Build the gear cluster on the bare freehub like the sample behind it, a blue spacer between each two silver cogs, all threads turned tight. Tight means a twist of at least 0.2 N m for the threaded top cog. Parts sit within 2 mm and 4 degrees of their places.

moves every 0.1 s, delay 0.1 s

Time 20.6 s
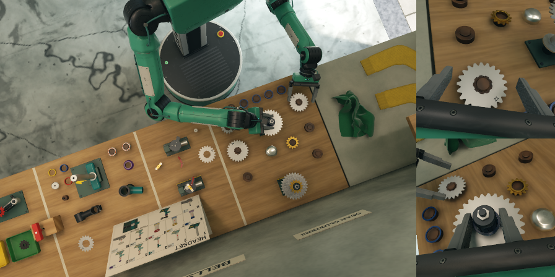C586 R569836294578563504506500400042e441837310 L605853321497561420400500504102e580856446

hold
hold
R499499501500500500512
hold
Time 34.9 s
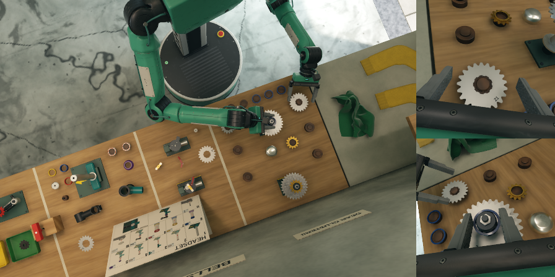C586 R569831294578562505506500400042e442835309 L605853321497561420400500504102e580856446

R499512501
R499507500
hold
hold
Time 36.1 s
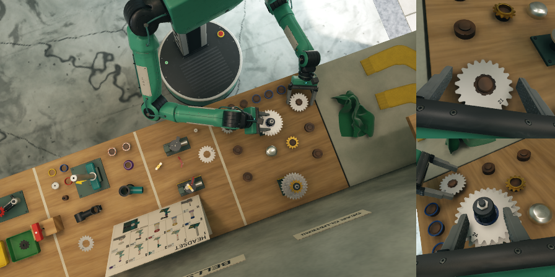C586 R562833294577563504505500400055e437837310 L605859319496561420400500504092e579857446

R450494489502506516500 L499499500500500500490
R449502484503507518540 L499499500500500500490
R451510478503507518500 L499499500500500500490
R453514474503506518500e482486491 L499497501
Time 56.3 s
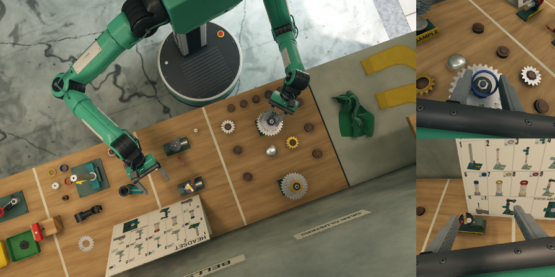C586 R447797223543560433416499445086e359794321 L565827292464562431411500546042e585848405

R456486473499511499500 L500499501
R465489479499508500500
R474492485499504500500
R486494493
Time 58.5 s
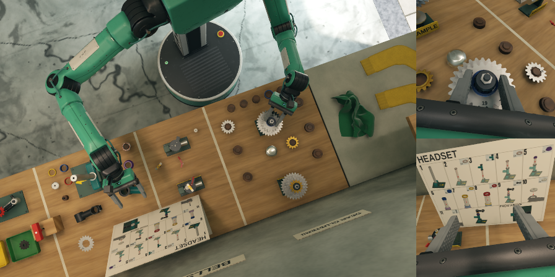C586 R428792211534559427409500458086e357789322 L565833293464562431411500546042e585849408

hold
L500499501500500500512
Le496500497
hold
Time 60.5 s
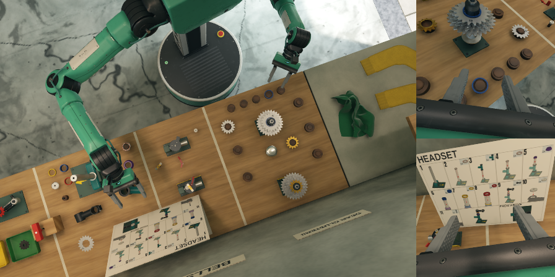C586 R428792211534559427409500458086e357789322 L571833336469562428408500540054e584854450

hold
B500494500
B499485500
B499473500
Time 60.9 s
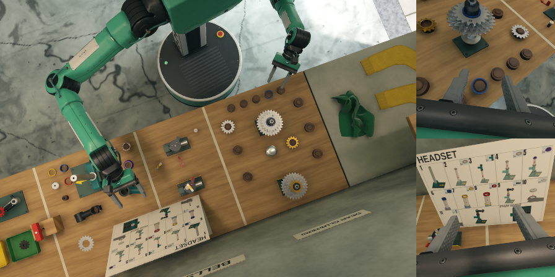C586 R427792210534559427409500458086e356789322 L570833336469562428408500540054e584854449

B499462500
B498453500
B498446500
B498440500
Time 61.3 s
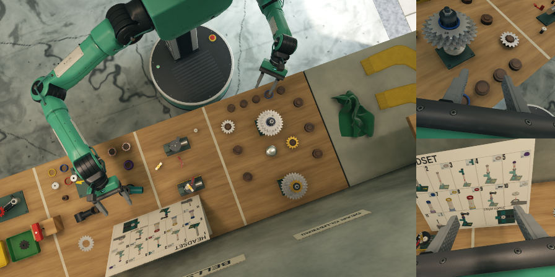C586 R412792202534559427409500458086e343789315 L555833328469562428408500540054e570854443

B498435500
B497433501
B497432501
B497434500
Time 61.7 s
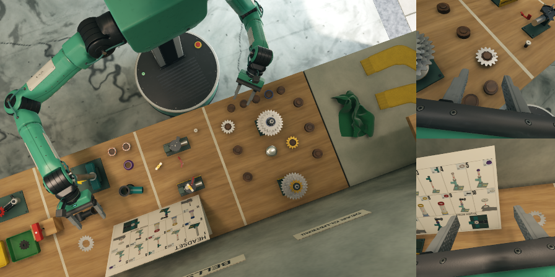C586 R387792189535559427409500457086e319789303 L530833315469562428408500540054e546854430

B498437500
B498443500
B498450500
B498459500
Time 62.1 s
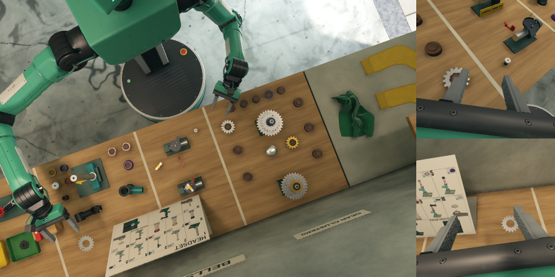C586 R363792177535559427410501457086e295789290 L506833303469562428408500540054e522854418

B499468500
B499479500
B500490500
hold
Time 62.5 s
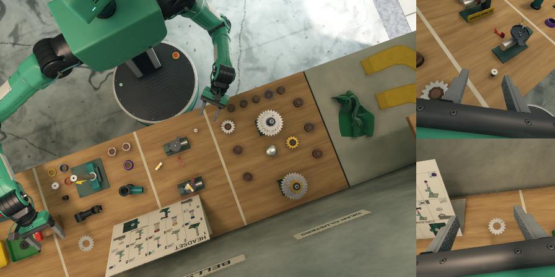C586 R352792172535559427410501457086e282789284 L495833297469562428408500540054e509854412

hold
hold
hold
R499511497501501500500
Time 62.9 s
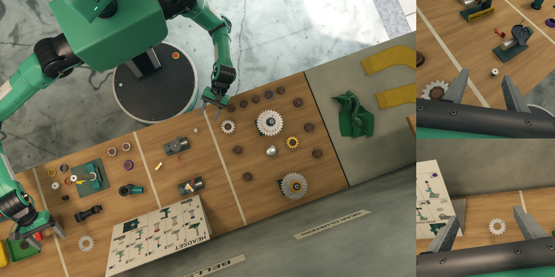C586 R353792172535559427410500457086e281789283 L496833298469562428408500540054e509854412

R502522493503501501500
R504534488504502502500
R504542484505503503500
R505549483506503503500
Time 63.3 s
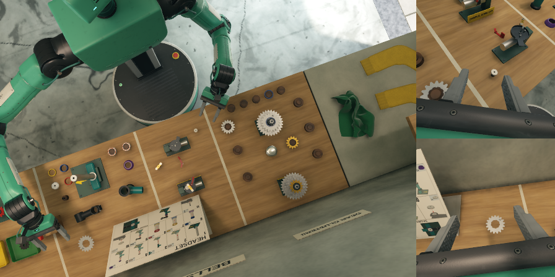C586 R354804167532563429409501460086e284793281 L496833297469562428408500540054e509854411

R504550482507503503500
R504550483507503502500
R504550483506503502500
R503551486506503503500 L501500502
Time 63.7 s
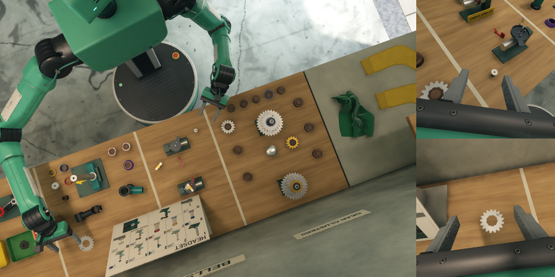C586 R356826159526571435407501464086e294803275 L495833297469562428408500540054e509854411

R503551488506503503500
R502549492504502502500
R502545495
R501534498500501501500
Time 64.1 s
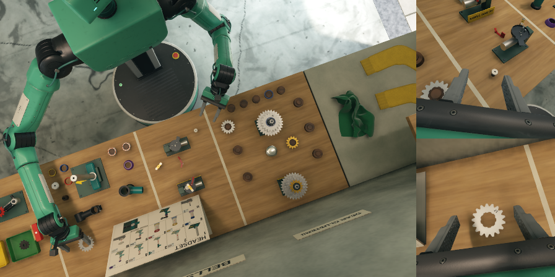C586 R357848153522577440406501466086e304811272 L496833298469562428408500540054e509854412

R500523500
R500510501
hold
hold
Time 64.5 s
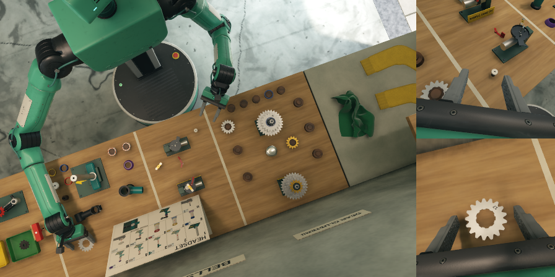C586 R357857153521577439406500467086e307815272 L496833298469562428408500540054e509854412

hold
hold
hold
R501497501
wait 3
R502504497
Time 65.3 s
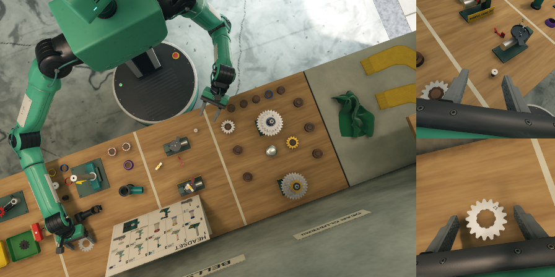C586 R357856153521577439406500467086e307815272 L496833298469562428408500540054e509854412

R504509494
R504511496
R502509499
R500505501
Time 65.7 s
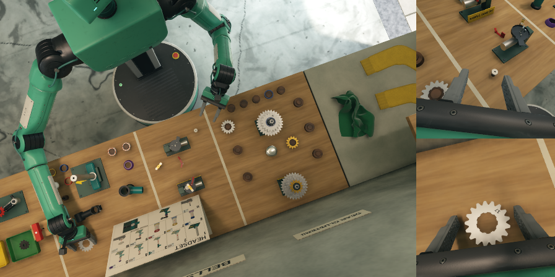C586 R358860151521577439406500467086e310816271 L496833297469562428408500540054e509854412

hold
R500500502500500500460
R500500502500500500460
R501500502500500500460
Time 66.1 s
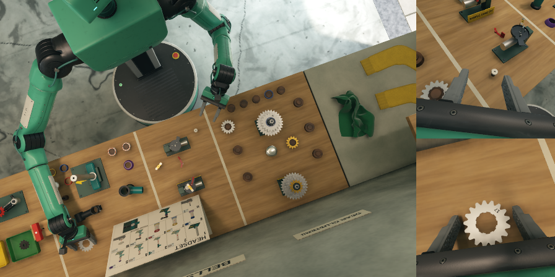C586 R358861151521576439405500467073e311817271 L496833298469562428408500540054e509854412

R501500501500500500490 L500499501
R501493501501500500490
R500481501501500500490e500497497
R499466501
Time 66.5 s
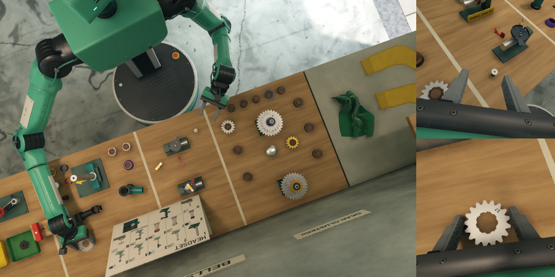C586 R358859151521577440405501467072e311817271 L496833297469562428408500540054e509854412

R498453503499499500500
R498446507499498500500
R497445512500497500500
R495447517500497500500
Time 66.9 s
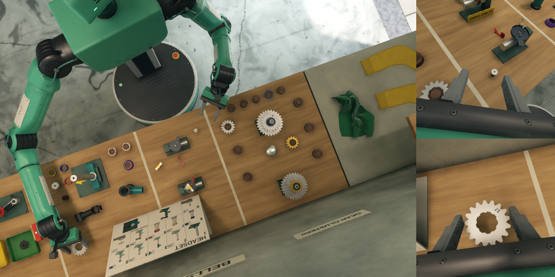C586 R357840152522576439406500466072e306811270 L496833298469562428408500540054e509854411

R494448521500497500500
R493450523
R493450524500498500500
R494450524500497500500e484480506
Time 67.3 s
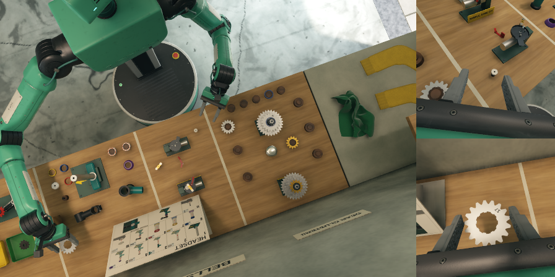C586 R354819161524576440407500463072e297801272 L496833298469562428408500540054e509854411

R494451523
R494457520501498500500
R495465516
R498478511
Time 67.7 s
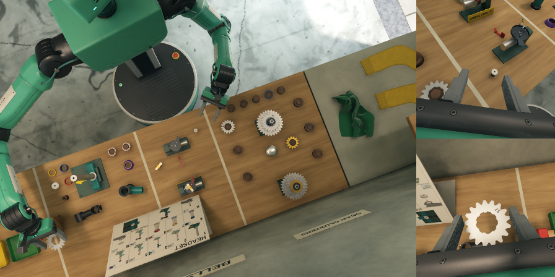C586 R351800170526577441409500459072e289792275 L496833298469562428408500540054e509854412

R499490506
hold
hold
hold
hold
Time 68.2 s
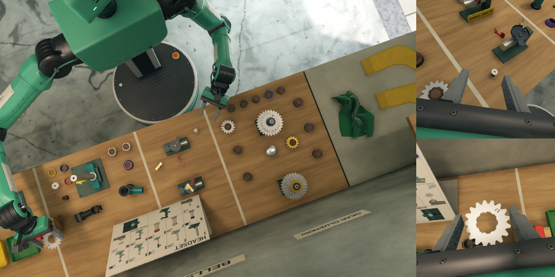C586 R351796172526577442409500459072e288789275 L496833298469562428408500540054e509854412

hold
R501499502
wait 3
B500503500
B500510500
B501521500
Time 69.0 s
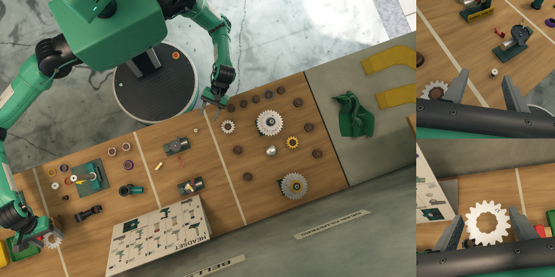C586 R351797172526577442409500459072e288789275 L496833298469562428408500540054e509854412

R503496503499500500500 B501532500
R504496503 B502542500
B502550500
B502558500
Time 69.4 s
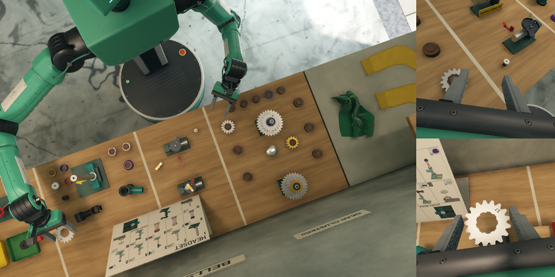C586 R365796179527576441409500459072e299789281 L510833305469562428408500540054e520854418

B502563500
B502566500
B503567500
B503567500
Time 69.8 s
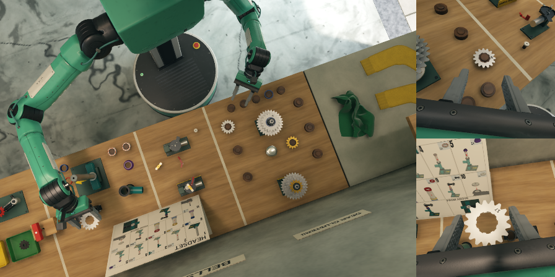C586 R389796191526576441409500459072e322789293 L534833317469562428408500540054e543854430

B502565500
B502560501
B502554501
B502546500
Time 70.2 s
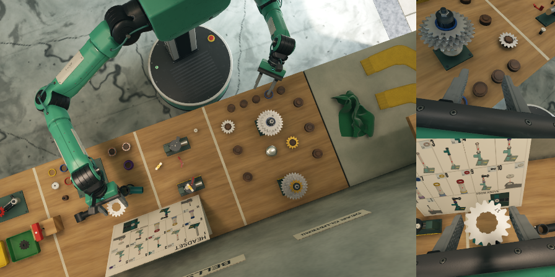C586 R414796204526576441409500459072e347789306 L558833330469562428408500540054e568854442

B501538500
B501527500
B501516500
hold
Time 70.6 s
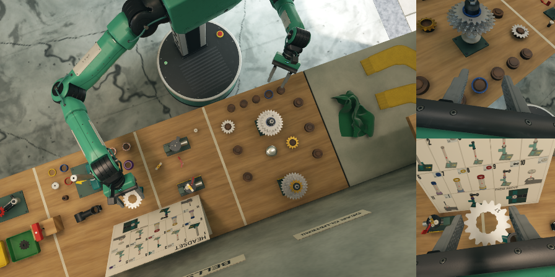C586 R427796211526576441409500459072e362789314 L572833337469562428408500540054e583854450

hold
hold
hold
hold
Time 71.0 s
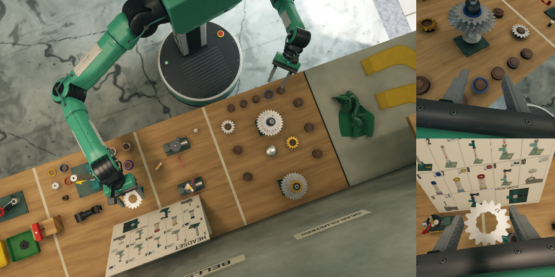C586 R427797210527576441409500459072e363789314 L571833336469562428408500540054e584854451

hold
hold
hold
R510500507500498500500 L499511498
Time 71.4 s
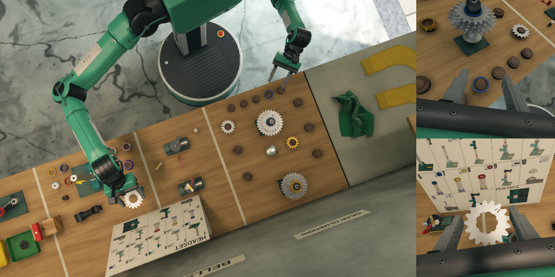C586 R427796210526576441409500459072e363789314 L572833337469562428408500540054e584854451

R523502514500495500500 L498524495
R535504521500492500500 L497536493
R543505525500490500500 L497540491500501500500
R548507528500489500500 L496534493e487504504
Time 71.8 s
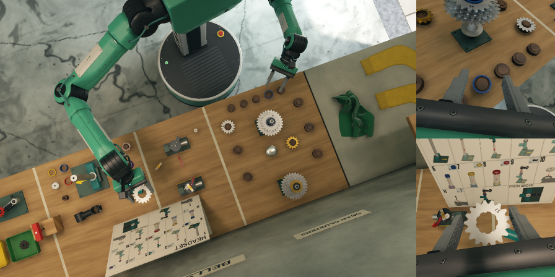C586 R438798217531577444413500452072e364791314 L570845334469562428408500540054e581855453

R549507528500488500500 L498523495e489504501
R549507529500488499500 L498512498
R549507529500488499500
R549507529500488500500
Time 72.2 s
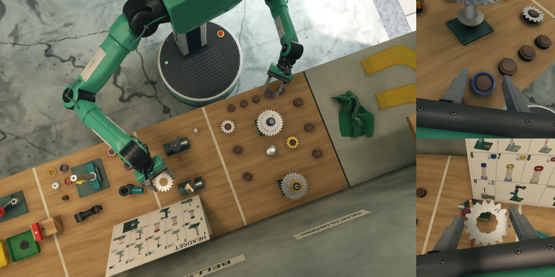C586 R458802228540576450422500437072e369796311 L569854331468562429409500541054e576856455

R549506529500488500500
R549507529500488500500 L501499501
R549507529500489499500
R549507529500489499500e530520489
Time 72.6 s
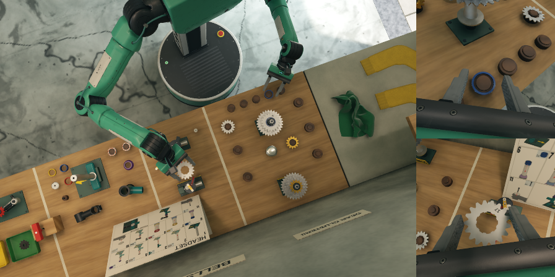C586 R479805241548577458434500425072e378803306 L569853331468562429409500541054e576856455

R548507529500488500500e533519489
R548507529500488500500
R548507529500489500500
R548507529500489500500
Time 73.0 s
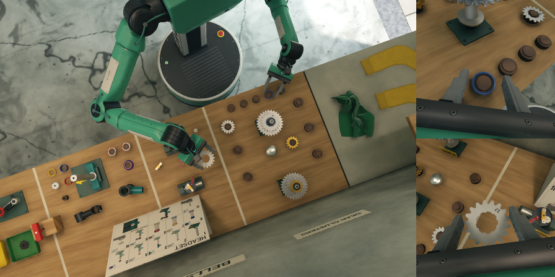C586 R500809253555577466448500415072e392810302 L569853331468562429409500541054e576856455

R548507529500488500500
R548507529500488499500
R548507530500488499500
R547507529500489500500
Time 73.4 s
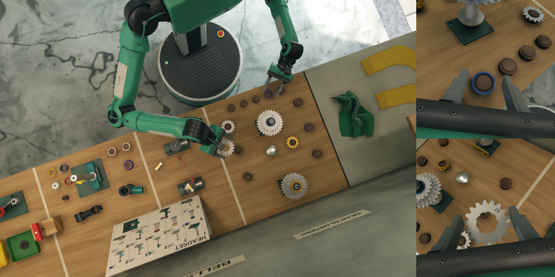C586 R521813265560576476463500407072e407816298 L569853331468562429409500541054e576856455

R547507529500489500500
R547507529500488500500
R546507529500488500500
R545507528500489499500e541508501
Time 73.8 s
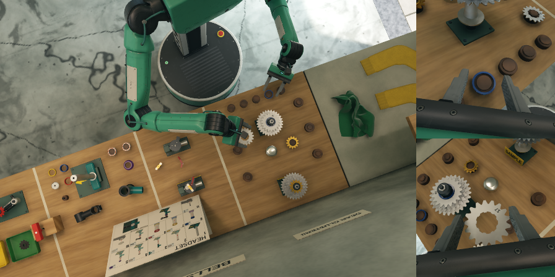C586 R541816277563577487480500402072e423819296 L570853331468562429409500541054e576856455

R544507528500490499500e540508503
R541506526500490500500e538504503
R537506524500491500500
R532508521500492499500
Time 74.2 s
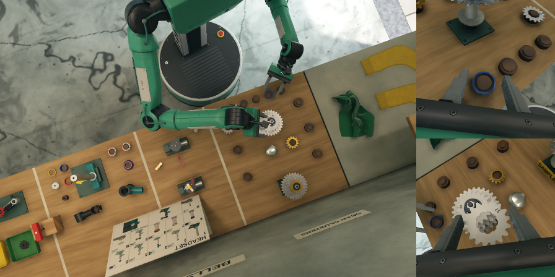C586 R559819288564577497495500400072e440821297 L570853331468562429409500541054e576856455

R527509517500494499500
R516512510
R506514504
R500510502
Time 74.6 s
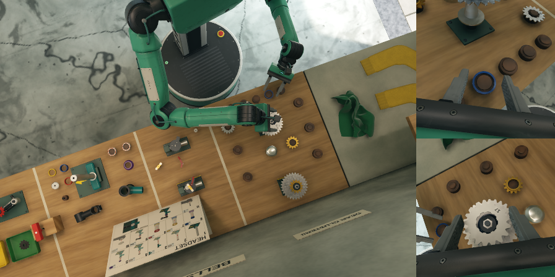C586 R569825294564577501502500400072e450822299 L570853331468562429409500541054e576856455

hold
hold
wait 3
R498499500 L499499500
R497499499
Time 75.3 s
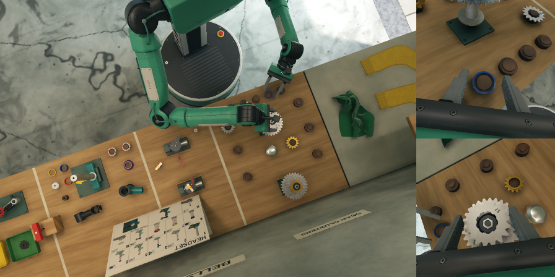C586 R569826294564576501502500400072e449824300 L570853331468562429409500541054e576856455

R498499500
L499499500
hold
hold
R499501501
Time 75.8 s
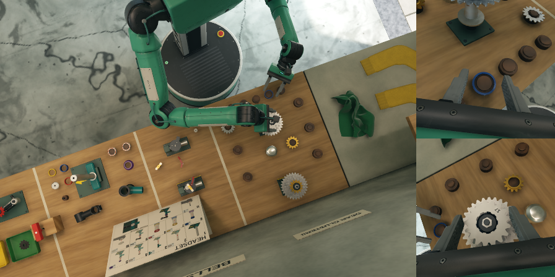C586 R569826294564576501502500400072e449824300 L570853331468562429409500541054e576856455

R500504501500501500500
R500507501
R499507501
R499509501
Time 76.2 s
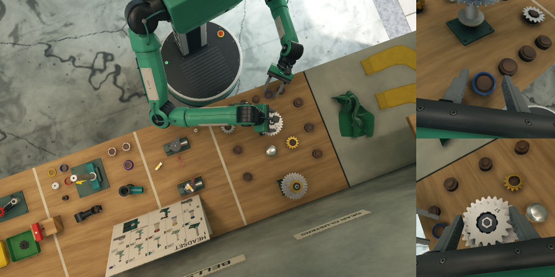C586 R569829294564576501501500400072e449824300 L570853331468562429409500541054e576856455

R499511501
hold
R499502501 L499499501
hold
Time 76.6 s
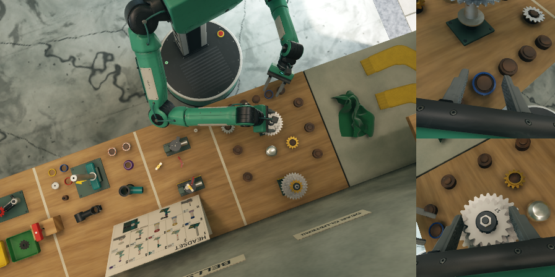C586 R569832294565576501501500400072e448826301 L570853331468562429409500541054e576856455

R499499501
hold
R499499501500500500513 L499500500
L497505498
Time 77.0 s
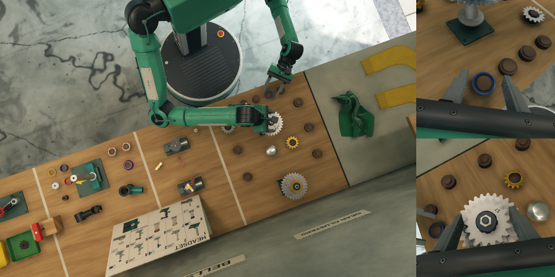C586 R569832294565576501501500400073e448826301 L569853331468562429409500541054e576856455

L496511495
L497512496
R498499500 L498511499
R490495501
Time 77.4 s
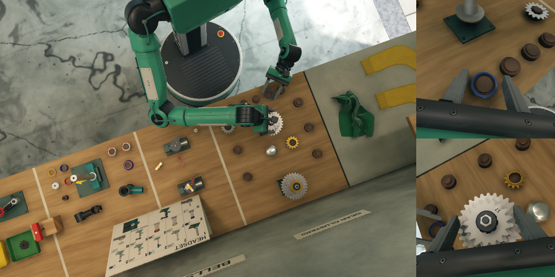C586 R569832294565576501501500400085e447826301 L569858329468562429409500541054e575857454

R479491501 L499501501500500500460
R466488500500503498500 L499499500500500500460
R457488499499506496500 L499500500500500500460
R452495498499507495500 L499500501500500499490
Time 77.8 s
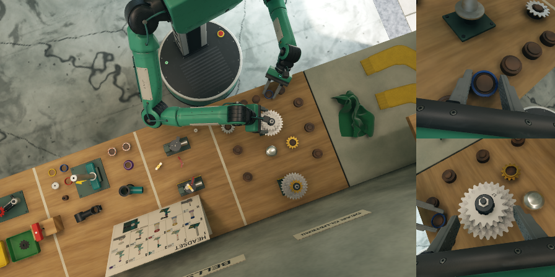C586 R559829294566575499498500400085e440826301 L568859329468562429409500541042e575857455

R451504498499507494493e446512516 L499500501500500499490
R454515499499508494500e445514523 L499500501500500500490
R457524499499508494500e445511527 L499498500
R459528499499508494500e446507530 L500487500
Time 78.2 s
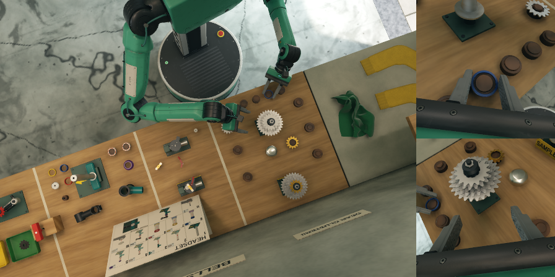C586 R539832293572569490487499401078e417831307 L568859330468562428409500541042e575857455

R460529499499508495500e448505532 L500475498
R465530499499507495500 L499464490500501500500
R474530499499506495500 L498458480500502500500
R487526498500504497500 L497456471500502500500e514497446
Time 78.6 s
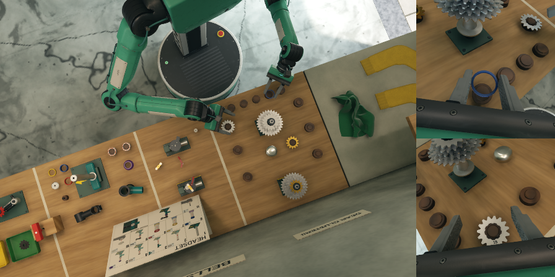C586 R523845292575563481476500403078e395833320 L568847326468562429409500541042e578856449

R498519498 L497458466500502500500e511495441
R502510500 L497460464500502500500e511490441
R501503501 L496462464499502500500e510486444
L496467464499502500500e506485448
